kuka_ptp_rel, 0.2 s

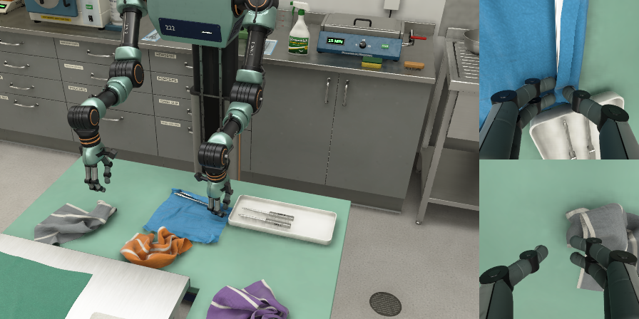R joints 35 -11 60 -2 -95 6, 595 -112 937, 0 12 -99, 100 1 0, 27, tips 0 -23 145, 12 21 147, -12 21 146. L joints 26 1 63 -2 -101 -15, 509 260 870, -20 5 -98, -95 24 21, 7, tips 0 13 145, 12 -12 146, -12 -11 146. Torso joints 860. Base. Camera 1690 709 1884, -79 -27 -55, -32 95 1

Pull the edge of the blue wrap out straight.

R: GRIP(27.0)
L: PTP_REL {A1 -0.24, A2 0.00, A3 0.27, A4 0.00, A5 -0.03, A6 0.00}
L: GRIP(0.5)
L: SET_thumb({thumb_x 0.0, thumb_y -3.2, thumb_z 0.0})
L: SET_index({index_x 0.0, index_y 3.0, index_z 0.1})
L: SET_middle({middle_x 0.0, middle_y 3.0, middle_z 0.1})
